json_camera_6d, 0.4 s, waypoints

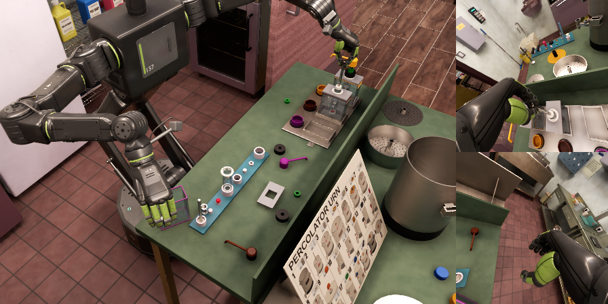R -156 139 973, 1 69 72, 47 64 -61, 50, tips 15 14 124, 21 79 125, 4 80 125, -12 80 122, -27 82 109. L 410 -317 1407, 3 70 71, -99 -5 10, 0, tips 15 -39 124, 24 -54 126, 6 -54 125, -10 -43 56, -22 -41 51. Base. Camera 1066, -1 -69 -73
{"right": {"position": [-0.156, 0.139, 0.973], "rotation": [0.884, -0.345, 0.316, 0.468, 0.635, -0.614], "gripper": 0.050, "thumb": [0.015, 0.014, 0.124], "index": [0.021, 0.079, 0.125], "middle": [0.004, 0.080, 0.125], "ring": [-0.012, 0.080, 0.122], "little": [-0.027, 0.082, 0.109]}, "left": {"position": [0.410, -0.317, 1.407], "rotation": [-0.105, 0.713, -0.694, -0.994, -0.052, 0.098], "gripper": 0.000, "thumb": [0.015, -0.039, 0.124], "index": [0.024, -0.054, 0.126], "middle": [0.006, -0.054, 0.125], "ring": [-0.010, -0.043, 0.056], "little": [-0.022, -0.041, 0.051]}, "base": [0.000, 0.000, 0.000]}

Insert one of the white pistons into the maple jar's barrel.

{"right": {"position": [-0.156, 0.140, 0.973], "rotation": [0.884, -0.346, 0.315, 0.468, 0.636, -0.614], "gripper": 0.051, "thumb": [0.015, 0.015, 0.124], "index": [0.021, 0.080, 0.125], "middle": [0.004, 0.079, 0.125], "ring": [-0.012, 0.081, 0.122], "little": [-0.027, 0.082, 0.109]}, "left": {"position": [0.410, -0.304, 1.421], "rotation": [-0.114, 0.712, -0.692, -0.993, -0.058, 0.104], "gripper": 0.000, "thumb": [0.016, -0.047, 0.121], "index": [0.022, -0.049, 0.124], "middle": [0.006, -0.050, 0.123], "ring": [-0.011, -0.043, 0.056], "little": [-0.022, -0.041, 0.051]}, "base": [0.000, 0.000, 0.000]}
